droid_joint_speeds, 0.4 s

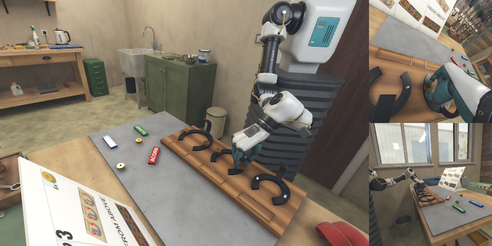R joints 18 3 84 -32 -88 67, 487 -348 53, 0 0 -100, 33 -94 0, 10, tips 10 28 124, 15 62 125, 7 45 62, -10 43 56, -22 42 51. Torso joints 442. Base. Camera 928 -525 447, -87 -3 -50, -7 100 5

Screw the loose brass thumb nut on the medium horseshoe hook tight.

[0.00, 0.00, 0.00, 0.00, 0.00, 0.00, 0.74, 0.010, -0.027, 0.000, 0.001, 0.033, 0.001, 0.000, -0.008, 0.010, 0.000, -0.011, 0.011, 0.002, -0.008, 0.007, 0.000, 0.000, 0.000, 0.000]
